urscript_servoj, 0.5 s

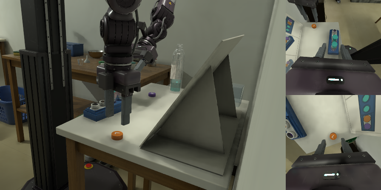R joints 64 33 -121 83 -43 -17 -116, 385 -182 62, 1 0 -100, 97 -25 1, 51. L joints 52 43 -121 96 -5 11 -148, 273 20 119, -9 -77 -63, -99 11 0, 48. Torso joints 930. Base. Camera 691 -599 289, -47 83 -31, 86 51 5
servoj([1.1236, 0.5690, -2.1069, 1.4573, -0.7470, -0.2967, -2.0235]) # right
rq_move(137) # right
servoj([0.9149, 0.7457, -2.1044, 1.6735, -0.0819, 0.1873, -2.5762]) # left
rq_move(144) # left
set_torso([0.930])
set_base([0.000, 0.000, 0.0000])

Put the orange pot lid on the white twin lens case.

servoj([1.1233, 0.5681, -2.1067, 1.4566, -0.7472, -0.2968, -2.0232]) # right
servoj([0.8315, 0.7142, -2.1112, 1.5235, -0.0131, 0.2955, -2.6184]) # left
set_base([0.000, 0.000, 0.0001])
